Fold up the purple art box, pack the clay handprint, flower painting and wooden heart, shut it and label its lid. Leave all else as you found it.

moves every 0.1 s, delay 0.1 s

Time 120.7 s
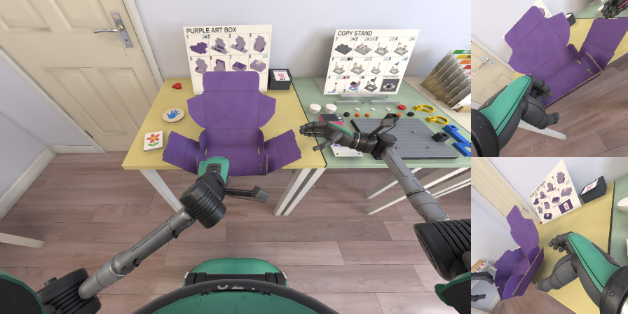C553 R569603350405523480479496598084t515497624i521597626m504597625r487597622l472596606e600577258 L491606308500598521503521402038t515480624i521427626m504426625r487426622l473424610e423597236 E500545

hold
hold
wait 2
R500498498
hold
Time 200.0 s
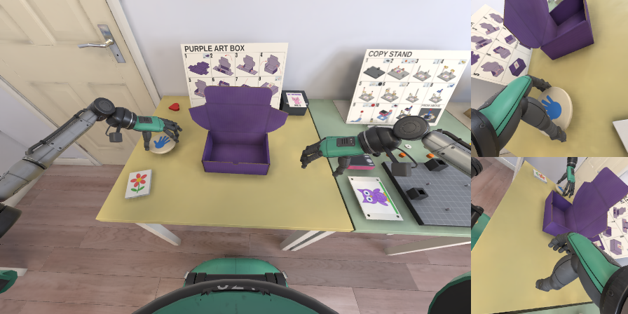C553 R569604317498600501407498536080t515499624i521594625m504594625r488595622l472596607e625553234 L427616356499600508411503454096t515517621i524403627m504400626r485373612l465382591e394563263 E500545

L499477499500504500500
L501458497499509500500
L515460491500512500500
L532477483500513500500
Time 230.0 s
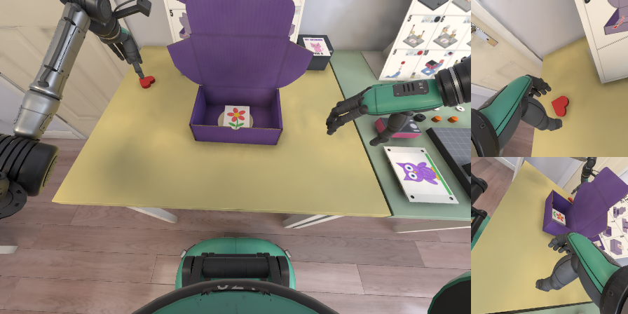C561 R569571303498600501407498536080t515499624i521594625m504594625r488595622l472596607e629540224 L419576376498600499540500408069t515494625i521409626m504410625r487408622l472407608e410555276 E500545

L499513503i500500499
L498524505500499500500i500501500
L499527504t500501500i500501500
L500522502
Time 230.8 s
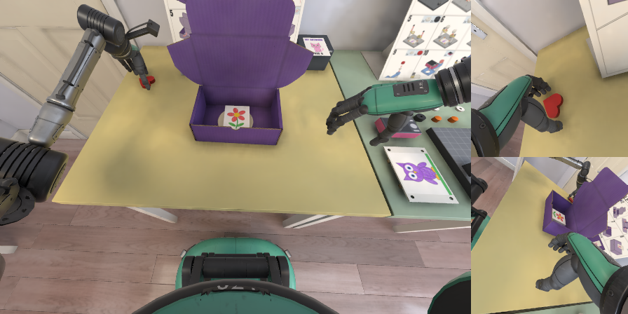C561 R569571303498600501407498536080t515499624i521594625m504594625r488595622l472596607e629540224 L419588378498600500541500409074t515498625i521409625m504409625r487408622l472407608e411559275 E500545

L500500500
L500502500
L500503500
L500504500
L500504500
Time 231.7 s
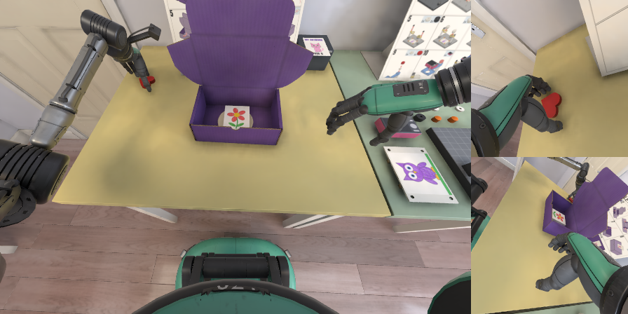C561 R569571303498600501407498536080t515499624i521594625m504594625r488595622l472596607e628540224 L419590378498600500541501409074t515498625i521409625m504408625r487408622l472407608e411560275 E500545

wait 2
L500501500t500496500i500505500m500505500r500504500l500509502
hold
Lt500496500i500505500r500504500l500508501
Lt500496500i500505500m500505500r500505500l500505500
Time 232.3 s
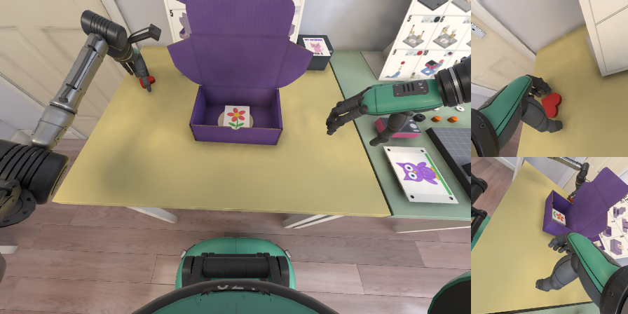C561 R569571303498600501407498536080t515499624i521594625m504594625r488595622l472596607e629540224 L419590378498600500541501409069t515496624i521413625m504412625r487411622l472415609e411560275 E500545

Lt500496500i500505500m500505500r500505500l500504500
Lt500495500i500505500m500505500r500505500l500505500
Lt500495500i500505500m500505500r500505500l500504500
Lt500495500i500505500m500505500r500505500l500504500
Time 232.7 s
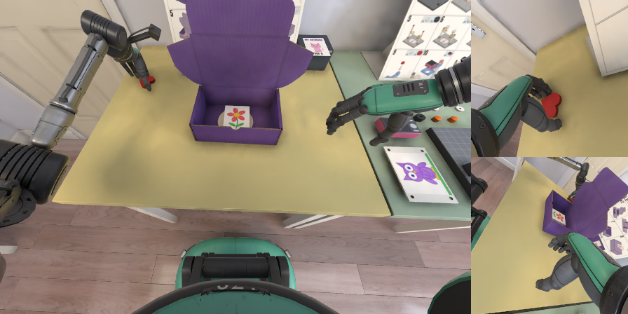C561 R569571303498600501407498536080t515499624i521594625m504594625r488595622l472596607e628540224 L419590378498600500541501409062t515493624i521416625m504417625r487416622l472419609e411560275 E500545

Lt500495500i500505500m500505500r500505500l500504500
Lt500495500i500505500m500505500r500505500l500505500
Lt500495500i500505500m500505500r500505500
Lt500495500i500505500m500505500r500505500l500505500
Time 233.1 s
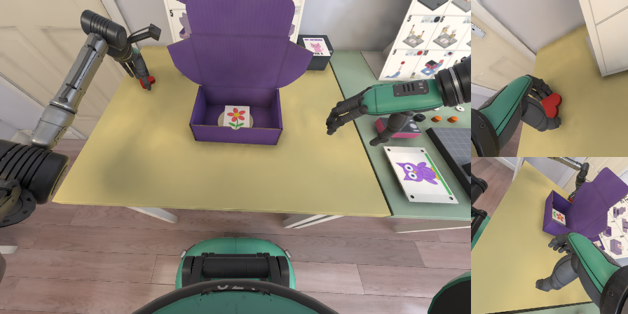C561 R569571303498600501407498536080t515499624i521594625m504594625r488595622l472596607e628540224 L419590378498600500541501409051t515489624i521421625m504423625r487423622l472426609e411560275 E500545

Lt500495500i500505500m500505500r500505500l500505500
Lt500499500i500505500m500499500r500502500l500505500
Li500505500r500500499l500505500
Li500505500l500505500
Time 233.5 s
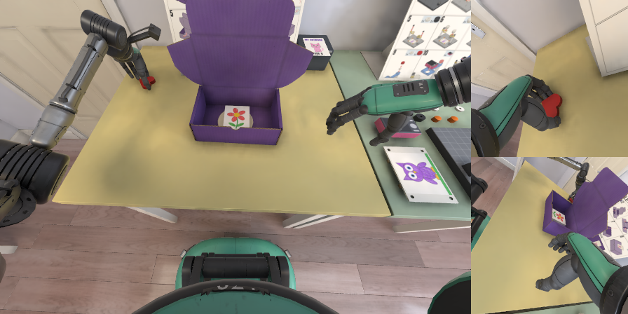C561 R569571303498600501407498536080t515499624i521594625m504594625r488595622l472596607e628540224 L419590378498600500541501409048t515488625i521425626m504425625r487426622l472431609e411560275 E500545

Lt500495500i500502500m500502500r500501500l500497500
L500502499t501489499i500504499m500504499r500501500
Lt501483498i500507498m500505499
Li500508498r500502500
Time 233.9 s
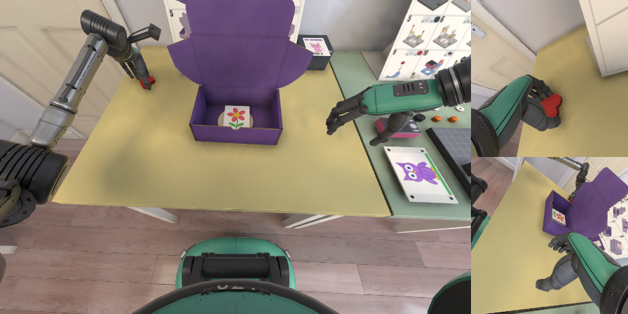C561 R569571303498600501407498536080t515499624i521594625m504594625r488595622l472596607e628540224 L419590378498600500541501409047t515487624i521425626m504425625r487426622l472430609e411560274 E500545

Lt501484498i500509499m500506499l500501500
Li500509499
L500501500r501503499
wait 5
L500493500
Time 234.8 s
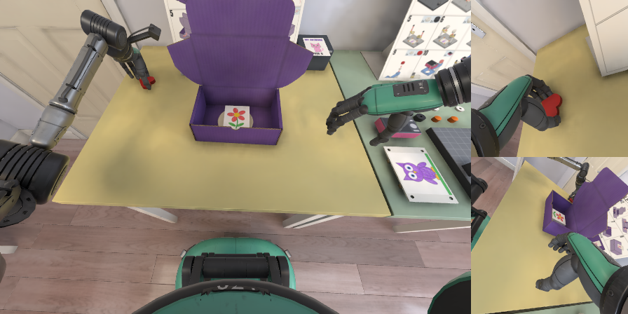C561 R569571303498600501407498536080t515499624i521594625m504594625r488595622l472596607e629540224 L419590378498600500541501409045t515487624i521426625m504426625r488426621l472430609e411560274 E500545

L500485500
L500479500
L500480500
L500487499
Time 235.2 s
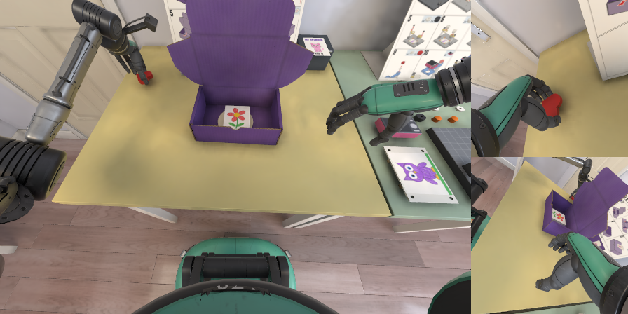C561 R569570303498600501407498536080t515499624i521594625m504594625r488595622l472596607e629540224 L419583378498600500541501409045t516487624i521426625m504426625r488426621l472430609e411557276 E500545

L500495500t499484498m500505499r500502500
hold
hold
L499478491
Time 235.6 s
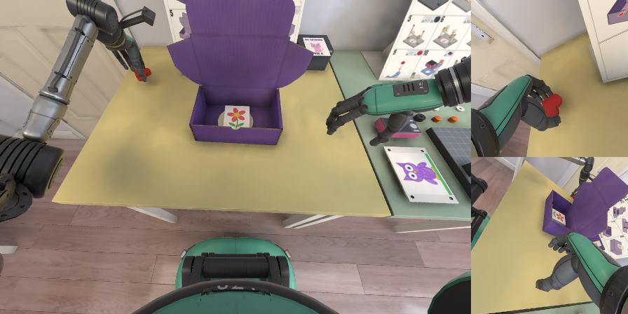C561 R569571303498600501407498536080t515499624i521594625m504594625r488595622l472596607e629540223 L419582378498600500541501409045t515487624i521426625m504426625r488426622l472430609e411557276 E500545

L499460480500501500500
L499463470500507500500
L499483464500515500500
L499494461500519500500
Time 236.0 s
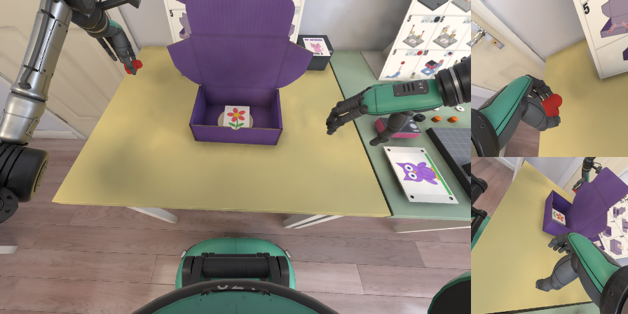C561 R569571303498600501407498536080t515499624i521594625m504594625r488595622l472596607e628540224 L419569367498600501531501405045t515487624i521427625m504426625r488426622l472430609e403557271 E500545

L499497460499520500500
L499498459499520500500e471500465
L499498459499520499500
L499498459499520499500
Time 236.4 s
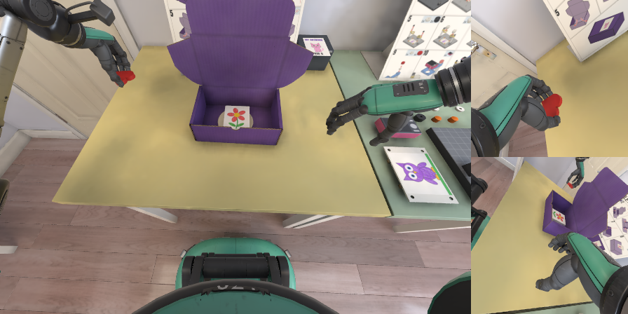C561 R569571303498600501407498536080t515499624i521594625m504594625r488595622l472596607e628540224 L419568351498600501503501400045t515487624i521427625m504426625r488426622l472430609e391558256 E500545

L500498459500521499500
L502498461500521500500
L505497464499521500500
L515498475499520500500
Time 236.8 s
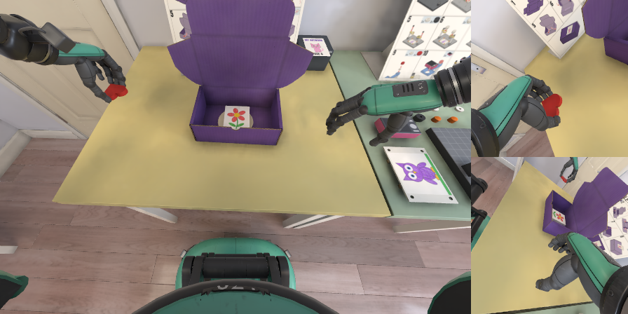C561 R569571303498600501407498536080t515499624i521594625m504594625r488595622l472596607e629540224 L420567335498600502474501403045t515487624i521427626m504426625r488426622l472430609e383555242 E500545

L525499487499520499500
L531499493500521499500
L531498494500521500500
L531498494500520500500
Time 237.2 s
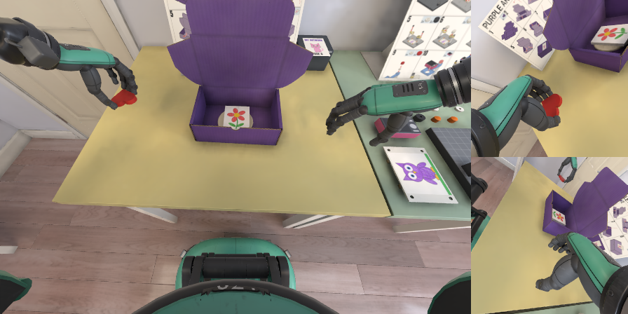C561 R569571303498600501407498536080t515499624i521594625m504594625r488595622l472596607e629540223 L432567331499600502447501415045t515487624i521427625m504426625r488426622l472430609e385557244 E500545

L531499494500520500500
L531499494500520500500
L531499494500520499500t501484498
L531499494500520499500
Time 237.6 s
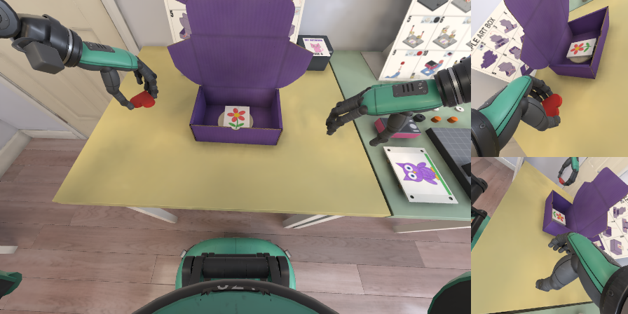C561 R569571303498600501407498536080t515499624i521594625m504594625r488595622l472596607e629540224 L445567329499600502425500434045t515487624i521427625m504426625r488426622l472430609e389559251 E500545

L531499494500520500500
L531498494500520500500
L533498495500520500500
L541499498500519500500
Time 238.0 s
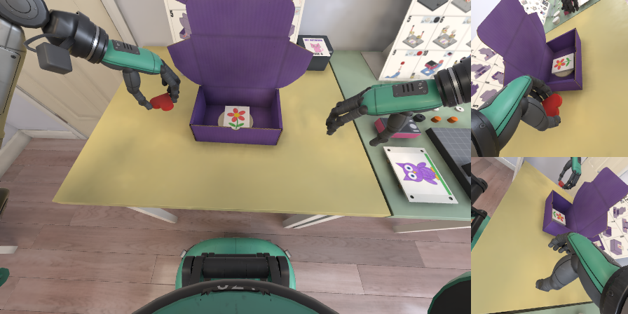C561 R569571303498600501407498536080t515499624i521594625m504594625r488595622l472596607e629540224 L458566326499600502409500459045t515487624i521426626m504426625r488426622l472430609e396561259 E500545

L550499501500519500500
L556499502500519499500
L557499502500519499500
L556500503501518500500
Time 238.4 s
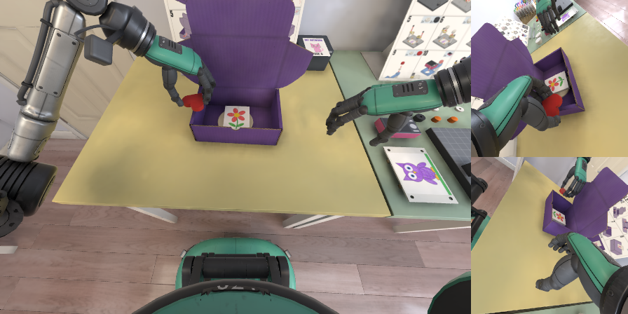C561 R569571303498600501407498536080t515499624i521594625m504594625r488595622l472596607e628540224 L480566327500600501401500486045t515487624i521426626m504426625r488426622l472430609e410561273 E500545

L554502503501517500500
L545515503501510499500
L532529503
L516537502500500499500
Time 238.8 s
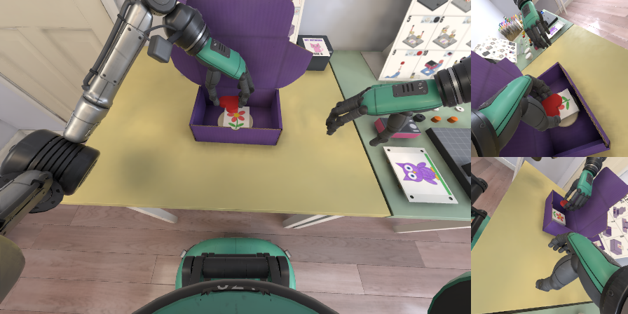C561 R569571303498600501407498536080t515499624i521594625m504594625r488595622l472596607e628540224 L499573329500600502400500502045t515487624i521426626m504426625r488426622l472430609e423562280 E500545

L505536502
L500523501
hold
hold
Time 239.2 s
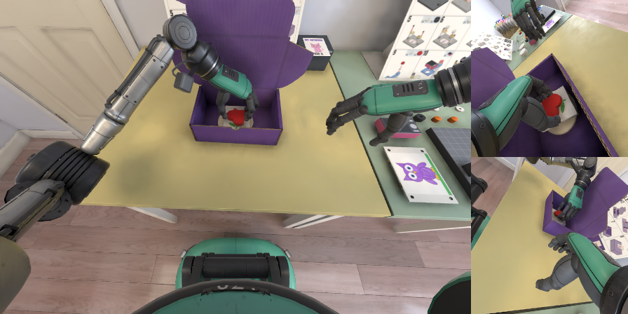C561 R569571303498600501407498536080t515499624i521594625m504594625r488595622l472596607e629540223 L501583330501600502400501502045t515487624i521426626m504426625r488426622l472430609e424566277 E500545

L500500499
hold
L500502500
L500504500
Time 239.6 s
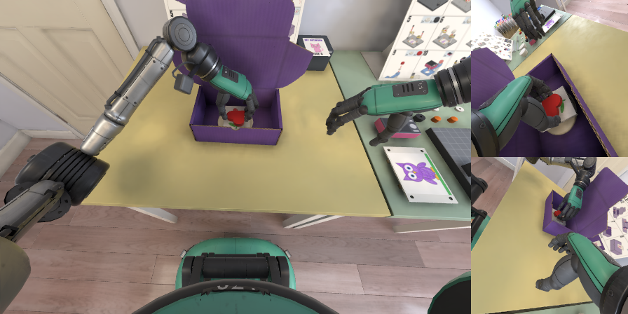C561 R569571303498600501407498536080t515499624i521594625m504594625r488595622l472596607e629540224 L501583329501600502400501501045t515487624i521426626m504426625r488426622l472430609e424566277 E500545

L500506500
L500506500
L500500500
hold
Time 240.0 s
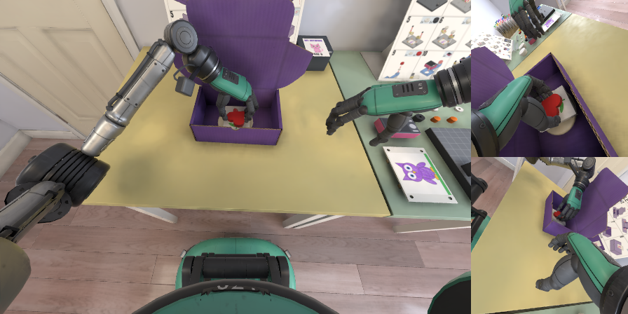C561 R569571303498600501407498536080t515499624i521594625m504594625r488595622l472596607e629540224 L501584330500600502400500501045t515487624i521426626m504426625r488426622l472430609e424566277 E500545

hold
hold
hold
hold
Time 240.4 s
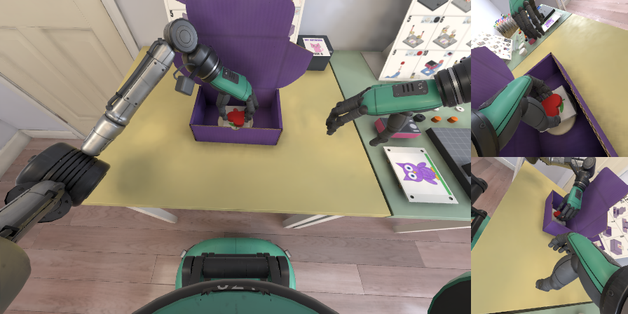C561 R569571303498600501407498536080t515499624i521594625m504594625r488595622l472596607e629540224 L501584330501600502400501501045t515487624i521426626m504426625r488426622l472430609e424566277 E500545

L499499500t500491499i500504499m500503499r500502500
Lt500499500i500501500m500501500r500501500
Lt500501500i500499500m500499500r500499500l500499500
L500499500t500501500i500498500m500498500r500498500l500498500
Lt500501500i500498500m500497500r500497500l500497500
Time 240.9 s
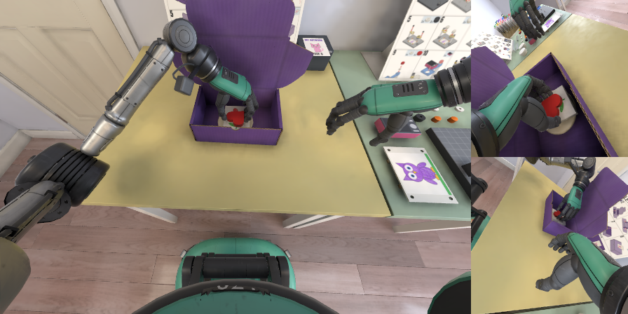C561 R569571303498600501407498536080t515499624i521594625m504594625r488595622l472596607e629540224 L501584329501600502400501501048t515488624i521426626m504426626r488426622l472430609e424566277 E500545

Lt500502500i500497500m500497500r500497500l500496500
Lt500507500i500491500m500491500r500490500l500488500
Lt500508500i500488500m500489500r500488500l500482500
Lt500505500l501485499
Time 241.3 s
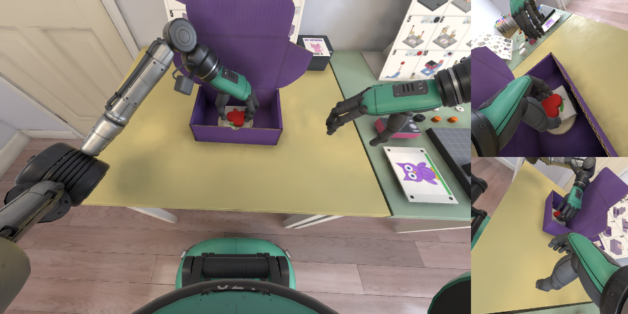C561 R569571303498600501407498536080t515499624i521594625m504594625r488595622l472596607e629540224 L501584330501600502400501501058t515492625i521419626m504419626r488419622l472421610e424566277 E500545

Lt500501500
L500497500
L500485499l500499500
L500472498
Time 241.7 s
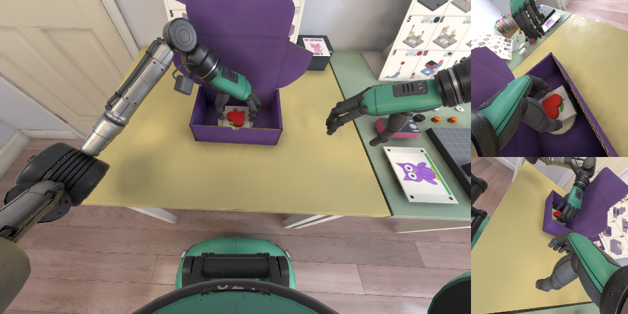C561 R569571303498600501407498536080t515499624i521594625m504594625r488595622l472596607e629540224 L501583330501600502400501501068t515495624i521412626m504412626r488412622l473410609e424566277 E500545

L500465497
L500467498
L500479499
hold
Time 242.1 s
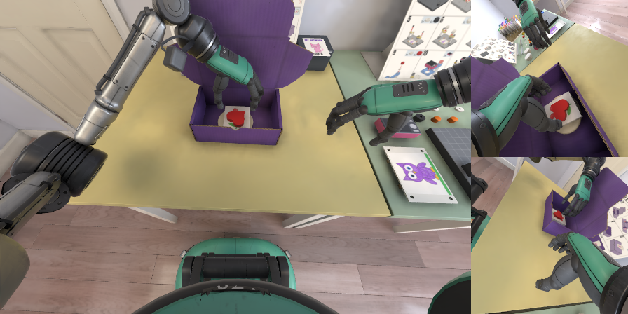C561 R569571303498600501407498536080t515499624i521594625m504594625r488595622l472596607e628540224 L501569329501600502400501501068t515495625i521412626m504412626r488412622l472409609e425561281 E500545

hold
hold
hold
R500500500
Re500494499 L500501500e500496497
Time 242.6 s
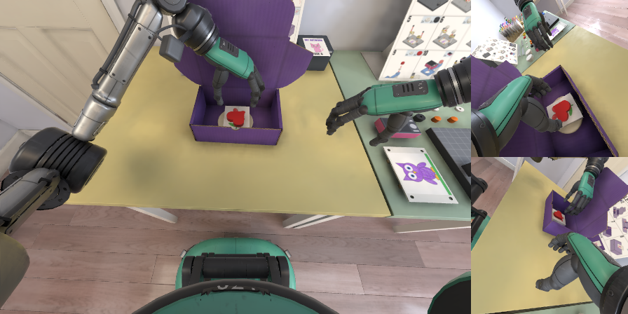C561 R569571303498600501407498536080t515499624i521594625m504594625r488595622l472596607e629540224 L501569329501600502400501501068t515495625i521412626m504412626r488412622l472409609e425561281 E500545

Re500490498 Le500494495
R500500499e500487497 Le499492494
Re501486497 Le499492494
Re501483498 Le500490493
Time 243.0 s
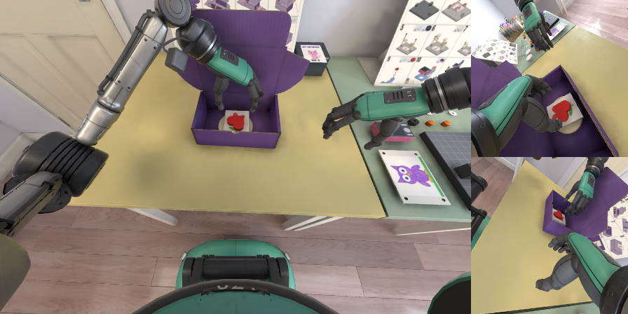C560 R569576305498600501407498536080t515499624i521594625m504594625r488595622l472596607e629540225 L501573331501600502400501501068t515495625i521412626m504412626r488412622l472409609e425562281 E500545

Re501479498 Le500489492
Re501476499 Le501487491
Re501474499 Le501487491
R499500500e501472500 L501500500e501486491
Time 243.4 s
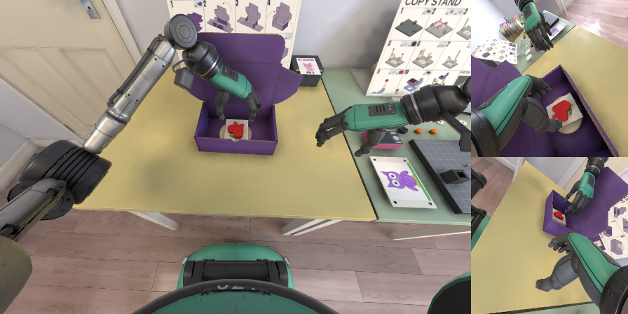C558 R569583309498600501407498536080t515499624i521594625m504594625r488595622l472596607e629537227 L501581334501600502400501501068t515495625i521412626m504412626r488412622l472409609e425565281 E500545

R500501500e500478501 Le501486491
Re498490499 Le501485491
R500500500e496500498 Le502485492
Re496502498 Le502486492
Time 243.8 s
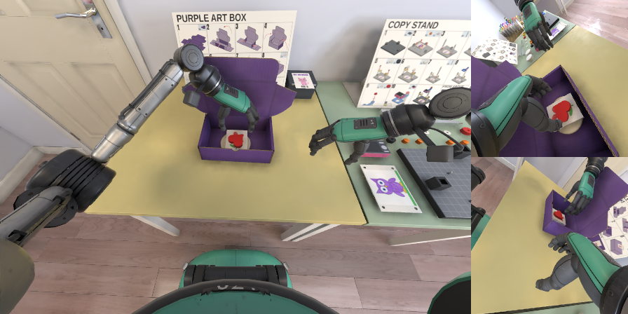C556 R569592312498600501407498536080t515499624i521594625m504594625r488595622l472596607e629541231 L501590338501600502400501501068t515495625i521412626m504412626r488412622l472409609e426568281 E500545

Re496501498 Le502487493
R499499500e496499498 L500499500e502487494
Re496498499 Le502488494
Re496497499 Le502489495
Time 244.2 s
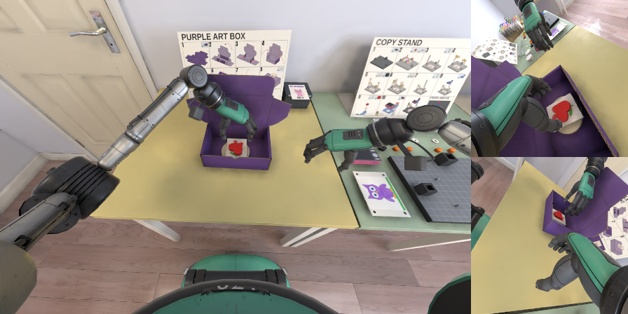C554 R569600316498600501407498536080t515499624i521594625m504594625r488595622l472596607e627548233 L501598341501600502400501501068t515495625i521412626m504412626r488412622l472409609e426570281 E500545

Re497498499 Le502491495
hold
R500499500e498498499 L500499500e501494498
Re499498499 L500499500e501495498
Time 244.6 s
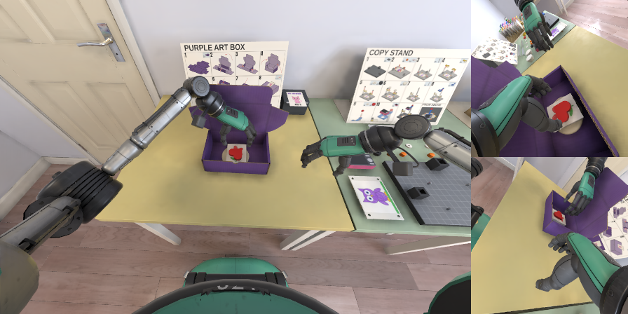C553 R569604317498600500407498536080t515499624i521594625m504594625r488595622l472596607e626552234 L501602342501600501400501501068t515495625i521412626m504412626r488412622l472409609e427571281 E500545

Le501495499
hold
hold
hold
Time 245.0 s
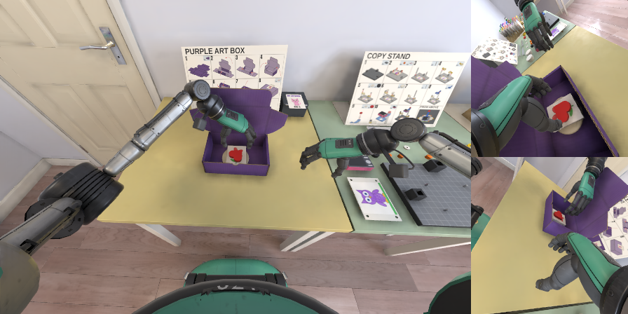C553 R569605318498600501407498536080t515499624i521594625m504594625r488595622l472596607e625553235 L501603343501600502400501501068t515495625i521412626m504412626r488412622l472409609e427571282 E500545

R499478510501508501500t500507500i500494500m500495500r500495500l500497501 L478497500500503500500t500495500i500504500m500505500r500505500l500505501
R497457520502516503500t500512500i500488500m500489500r500490500l500492503 L455494499500505500500t500490500i500510500m500511500r500510500l500510501
R495446526502519503500t500513500i500487500m500488500r500488500l500492502 L444493499499506500500t500489500i500511500m500512500r500512500l500512500
R495447525502520503500t500513500i500487500m500488500r500488500l500489501 L446495499499506500500t500489500i500511500m500511500r500511500l500510499
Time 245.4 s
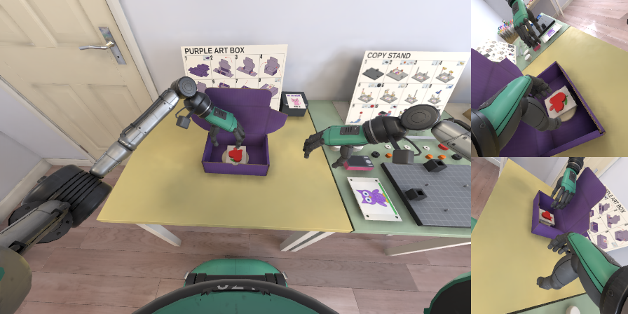C553 R568591325496600503415495552060t515509624i521583625m504585625r488586622l473589609e626550237 L486601343501600502400501507051t515487625i521420626m504421626r488420622l473419610e419570279 E500545

R497448526502520503500t500511500i500488500m500488500r500488500l500488500 L457503501499505500500t500492500i500505500m500506500r500505500l500502499
R495450525502520503500t500510500i500489500m500488500r500488500l500489500 L470512501499504501500t500497500i500505500r500504500l500503500
R485455526502520502500t500508500i500495500m500495500r500495500l500494500 L485523501t500497500m500501500
R474460527501520501500t500502500i500497500m500495500r500495500l500495500 L495530502t500497499i500504499m500502499
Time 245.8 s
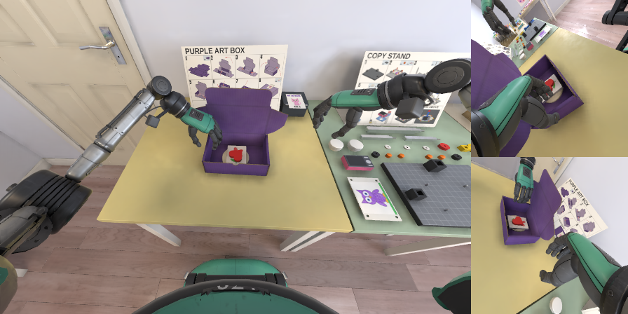C553 R564571336493600507434490575035t515521624i521571625m504572625r488573622l473576609e623551246 L472606343500600500401500513038t515480625i521427626m504427626r488427622l473424609e414570276 E500545

R465465527500520500500t500502500r500497500l500496500 L501534502t500499500i500501500m500501500
R460467527500520500500m500499500 L501531502t500499500
R458467527501520500500t501511498i500494499m500497499 L500520501
R458467526501520500500t501500500i500501500m500499500
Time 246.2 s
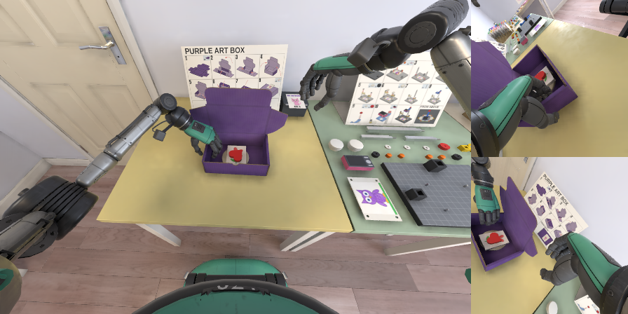C553 R549556347496600509458490590030t515524624i521569625m504570625r488570622l473572609e611554268 L472618343500600500401500513036t515479624i521428626m504428626r488427622l473425609e416573275 E500545

R458470523501520500500t501507499i500496500m500497500 L500500499
R456476519501519500500t499496501i500502501m500501501
R450488509501517500500m500501500
R445500498500516500500m500501500 L500499500
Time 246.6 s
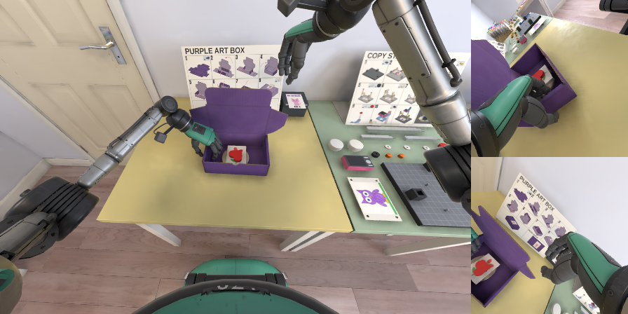C553 R530547355498599510484490598028t515526624i521568626m504569625r488570622l473572609e593549286 L472618343500600500401500513035t515478624i521428626m504428626r488427622l473425609e416573274 E500545

R443506493500515500500
R446508493501514500500
R462516497502510500500
R481525501504505500500
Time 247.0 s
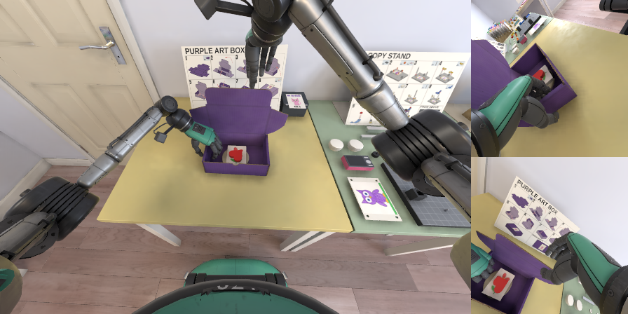C553 R509551353500599511504489599030t515524624i521569626m504569625r488570622l473572609e576549293 L473618343500600500401500513035t515478624i521428626m504428626r488427622l473425609e417573275 E500545

R494532504505502500500
R500532505505500500500e509514493
R501521504
R500507501501500500500
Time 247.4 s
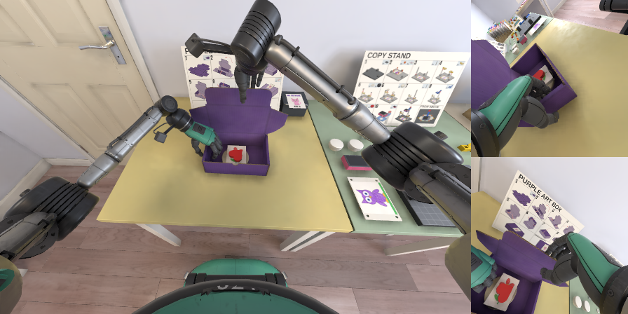C553 R507563355501599517505483598030t515524624i521569626m504569625r488570622l473572609e577554290 L472618343500600500401500513035t515478624i521428626m504428626r488427622l473425609e416573274 E500545

hold
R500499499
hold
hold
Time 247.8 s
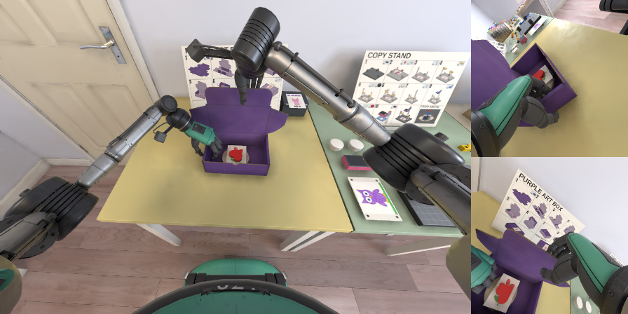C553 R507563355501598517505483598030t515524624i521569626m504569625r488570622l473572609e578554290 L472618343500600500401500513035t515478624i521428626m504428626r488427622l473425609e416573275 E500545

hold
R500499500
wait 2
R500499500501500500500t500505500i500494500m500495500r500495500l500495500 Lt500495500i500506500m500506500r500505500l500505500
hold
R500500500501500500500t500505500i500494500m500495500r500495500l500495500 Lt500495500i500506500m500506500r500505500l500505500
